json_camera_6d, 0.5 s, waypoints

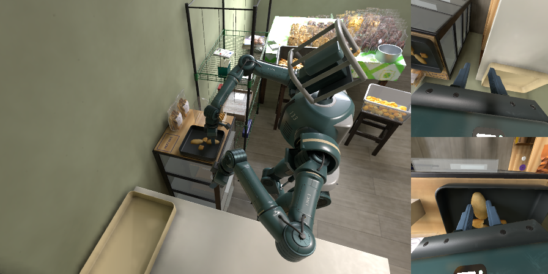R 45 20 1279, 7 67 74, -9 74 -67, 29. L 37 180 948, -31 52 79, -34 72 -61, 42. Base. Camera 1874, -8 -67 -74
{"right": {"position": [0.045, 0.020, 1.279], "rotation": [0.993, 0.014, -0.114, -0.087, 0.741, -0.666], "gripper": 0.029}, "left": {"position": [0.037, 0.180, 0.948], "rotation": [0.886, 0.460, 0.049, -0.339, 0.718, -0.608], "gripper": 0.042}, "base": [0.000, 0.000, 0.000]}

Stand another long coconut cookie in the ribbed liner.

{"right": {"position": [0.062, -0.007, 1.302], "rotation": [0.941, 0.197, -0.276, -0.331, 0.714, -0.616], "gripper": 0.029}, "left": {"position": [0.038, 0.180, 0.948], "rotation": [0.886, 0.461, 0.049, -0.339, 0.718, -0.608], "gripper": 0.042}, "base": [0.000, 0.000, 0.000]}
